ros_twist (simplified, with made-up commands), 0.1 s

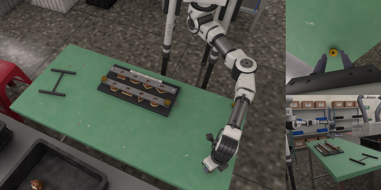R 896 129 40, 0 0 -100, -66 75 0, 43. Base. Camera 1264 -103 1023, -57 -11 -81, -19 98 0

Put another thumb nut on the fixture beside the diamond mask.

twist: {linear: {x: 0.004, y: -0.003, z: -0.055}, angular: {x: 0.00, y: 0.00, z: 0.00}}
gripper: {position: 0.043}
cmd_vel: {linear: {x: 0.000, y: 0.000}, angular: {z: 0.00}}
